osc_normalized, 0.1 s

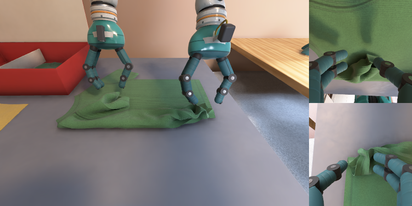R 451 -120 851, -49 1 -87, -5 100 3, 44, tips 0 -31 146, 12 30 147, -12 30 147. L 525 121 848, -35 1 -94, 0 -100 -1, 44, tips 0 31 146, 12 -30 147, -12 -30 147. Base. Head 0 38. Camera 194 0 1035, 79 0 -62, 0 -100 0

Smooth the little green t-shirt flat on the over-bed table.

[0.018, 0.004, 0.033, -0.006, -0.036, -0.011, 0.30, 0.000, 0.000, 0.000, 0.000, 0.000, 0.000, 0.000, 0.000, 0.000, 0.016, -0.002, 0.029, 0.001, -0.034, -0.001, 0.29, 0.000, 0.000, 0.000, 0.000, 0.000, 0.000, 0.000, 0.000, 0.000, 0.000, 0.000, 0.000, 0.000, 0.000]
